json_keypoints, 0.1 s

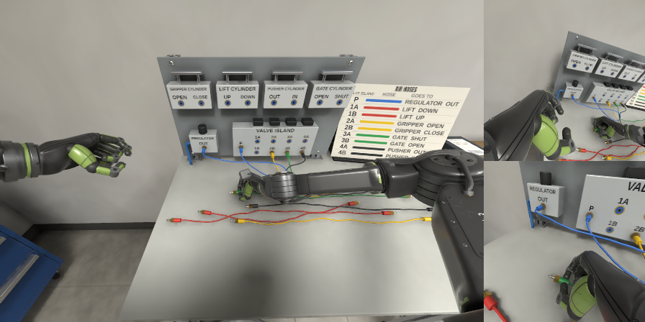R 499 5 853, -1 51 -86, 100 6 2, 0, tips 18 36 105, 18 58 107, 6 45 62, -10 42 56, -22 42 51. L 410 251 1087, 14 -78 -61, -99 -17 -1, 15, tips 17 -25 106, 17 -68 108, 7 -43 74, -10 -40 66, -21 -39 60. Base. Camera 107 0 1341, 76 -1 -65, -2 -100 0
{"right": {"points": [500.3, -56.6, 956.0, 488.6, 4.1, 852.7, 508.6, 5.2, 853.0], "thumb": [18.2, 36.3, 105.2], "index": [18.4, 57.7, 107.1], "middle": [6.1, 44.9, 62.4], "ring": [-10.3, 41.9, 56.0], "little": [-22.0, 41.9, 50.8]}, "left": {"points": [393.4, 344.6, 1160.3, 392.3, 248.2, 1086.6, 427.2, 254.1, 1086.9], "thumb": [17.1, -25.5, 106.2], "index": [17.1, -68.5, 107.6], "middle": [6.6, -43.4, 74.4], "ring": [-9.9, -40.0, 65.8], "little": [-21.5, -38.8, 59.6]}, "base": [0.0, 0.0, 0.000]}

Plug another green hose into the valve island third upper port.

{"right": {"points": [495.5, -60.4, 986.5, 489.2, 2.1, 883.7, 509.2, 1.1, 883.9], "thumb": [19.2, 44.4, 101.2], "index": [20.4, 48.8, 102.1], "middle": [6.2, 45.5, 61.7], "ring": [-10.3, 43.9, 55.0], "little": [-21.8, 42.5, 50.1]}, "left": {"points": [392.9, 344.5, 1160.6, 391.7, 248.1, 1086.9, 426.7, 254.0, 1087.2], "thumb": [17.0, -25.4, 106.2], "index": [17.1, -69.0, 107.5], "middle": [6.6, -43.4, 73.7], "ring": [-10.0, -40.0, 65.4], "little": [-21.2, -38.7, 59.7]}, "base": [0.1, -0.1, 0.000]}
